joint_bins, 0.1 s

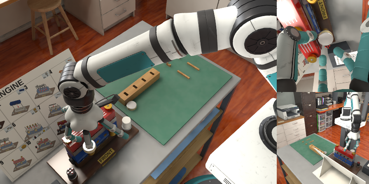R joints -46 31 91 0 57 -68, 462 421 211, 0 0 -100, -41 91 0, 48, tips 0 -32 146, 110 -36 132, 19 26 146, -19 26 147, -112 -36 129. Torso joints 757. Base. Camera 43 588 951, 47 -41 -78, -65 -76 1

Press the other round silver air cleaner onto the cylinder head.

136 122 134 128 128 123 78 128 128 128 128 128 128 128 128 128 128 128 128 128 128 128 128 128 128 128
